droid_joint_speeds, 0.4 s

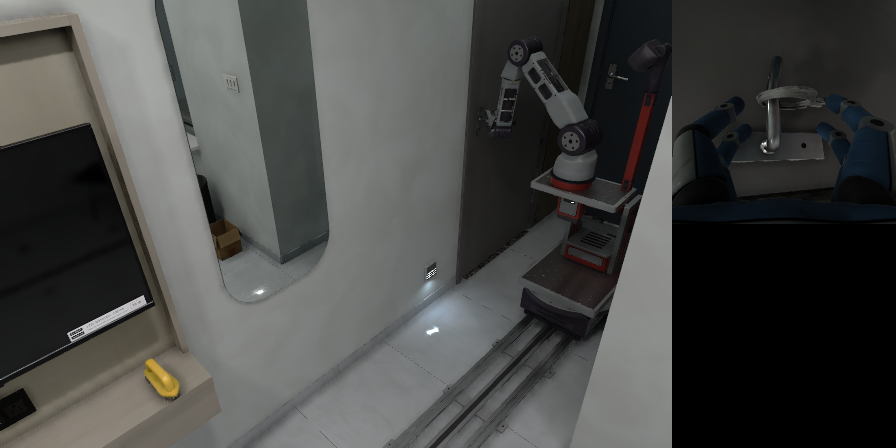R joints 99 41 134 -140 76 -14, 21 -543 1009, -73 -66 -17, 0 25 -97, 90, tips 18 -52 147, 18 54 146, -18 49 147, -18 -49 147. Torso joints 451. Base. Camera 2170 742 1916, -54 -66 -52, -74 67 -8

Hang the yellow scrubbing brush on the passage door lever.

[-0.24, -0.12, 0.32, 0.21, 0.14, 0.15, 0.35, 0.000, 0.007, 0.000, 0.000, -0.006, 0.000, 0.000, 0.000, 0.000, 0.000, 0.000, 0.000, 0.000, 0.000, 0.000, 0.000]
